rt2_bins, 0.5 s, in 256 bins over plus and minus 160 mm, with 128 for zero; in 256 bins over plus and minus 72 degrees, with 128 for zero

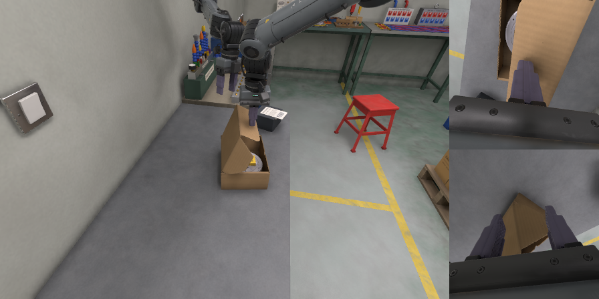R 215 -81 260, 14 -1 -99, -99 5 -14, 60. L 298 115 230, 1 0 -100, 67 -74 0, 0. Base. Camera 892 526 671, -58 -53 -62, -67 74 0

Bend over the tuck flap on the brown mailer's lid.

0 128 128 128 128 128 128 93 145 110 118 128 128 128 255 128 128 128
